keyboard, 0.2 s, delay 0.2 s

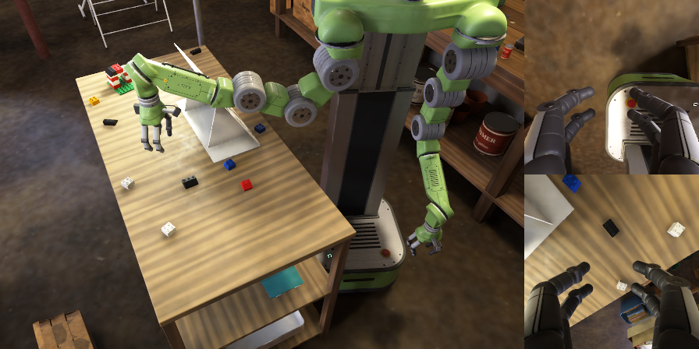R -339 869 968, 0 100 0, -16 0 -99, 61, tips 19 -38 146, 18 38 147, -18 38 147, -18 -38 146. L 617 1422 909, 0 100 0, -100 0 -5, 49, tips 18 33 146, 18 -33 146, -18 -33 146, -18 33 146. Base. Camera 1865, -1 73 68, 100 2 0

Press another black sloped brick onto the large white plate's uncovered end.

R> d5 f7 s2 e3 x1
